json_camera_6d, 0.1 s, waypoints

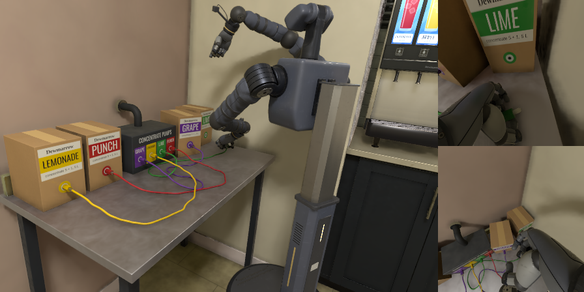R -40 -434 1291, -48 87 -9, -20 -1 98, 16, tips 16 25 106, 17 68 108, 6 43 74, -10 40 66, -22 39 60. L 38 13 1693, -3 72 69, 99 9 -5, 24, tips 17 -20 106, 16 -74 108, 6 -44 74, -10 -40 66, -21 -39 60. Base. Camera 523, 8 -95 -30
{"right": {"position": [-0.040, -0.434, 1.291], "rotation": [-0.854, -0.489, -0.178, -0.199, -0.010, 0.980], "gripper": 0.016, "thumb": [0.016, 0.025, 0.106], "index": [0.017, 0.068, 0.108], "middle": [0.006, 0.043, 0.074], "ring": [-0.010, 0.040, 0.066], "little": [-0.022, 0.039, 0.060]}, "left": {"position": [0.038, 0.013, 1.693], "rotation": [0.101, -0.684, 0.723, 0.994, 0.092, -0.052], "gripper": 0.024, "thumb": [0.017, -0.020, 0.106], "index": [0.016, -0.074, 0.108], "middle": [0.006, -0.044, 0.074], "ring": [-0.010, -0.040, 0.066], "little": [-0.021, -0.039, 0.060]}, "base": [0.000, 0.000, 0.000]}

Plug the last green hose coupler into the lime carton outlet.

{"right": {"position": [-0.040, -0.434, 1.291], "rotation": [-0.853, -0.492, -0.173, -0.194, -0.009, 0.981], "gripper": 0.016, "thumb": [0.015, 0.025, 0.106], "index": [0.017, 0.069, 0.107], "middle": [0.006, 0.043, 0.073], "ring": [-0.010, 0.040, 0.066], "little": [-0.021, 0.039, 0.059]}, "left": {"position": [0.044, 0.015, 1.690], "rotation": [0.104, -0.661, 0.743, 0.994, 0.100, -0.050], "gripper": 0.028, "thumb": [0.015, -0.016, 0.107], "index": [0.016, -0.078, 0.107], "middle": [0.006, -0.044, 0.075], "ring": [-0.010, -0.041, 0.066], "little": [-0.022, -0.039, 0.059]}, "base": [0.000, 0.000, 0.000]}
